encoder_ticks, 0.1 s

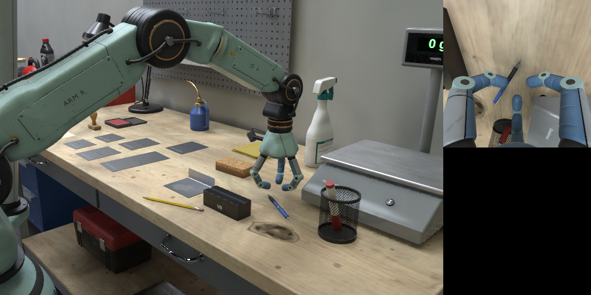R joints -38 48 64 -5 62 23, 495 392 38, 0 1 -100, 96 28 1, 34, tips 0 -25 133, 22 12 133, -21 12 133. Torso joints 278. Camera 390 -602 456, -3 95 -30, 100 4 0
1620,2589,2771,1991,2758,2315,34,0,-25,133,22,12,133,-21,12,133,278

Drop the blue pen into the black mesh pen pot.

1621,2589,2773,1991,2754,2314,34,0,-25,133,22,12,132,-21,12,133,278
